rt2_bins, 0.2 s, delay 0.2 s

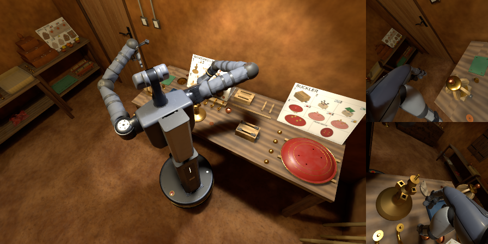R 270 -391 191, 1 6 -100, 25 97 6, 43, tips 15 18 125, 24 76 126, 7 75 125, -10 40 66, -21 40 59. L 609 -51 412, 0 0 -100, -100 0 0, 96, tips 15 12 123, 21 -106 124, 4 -106 125, -13 -107 122, -28 -104 102. Base. Camera -601 134 1165, 57 -20 -80, -48 -87 -12

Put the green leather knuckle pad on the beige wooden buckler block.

0 128 128 128 128 128 128 140 128 128 128 128 128 128 128 128 128 128 128 128 128 128 128 128 128 128 128 128 128 0 128 128 128 128 128 128 128 128 128 128 128 128 128 128 128 128 128 150
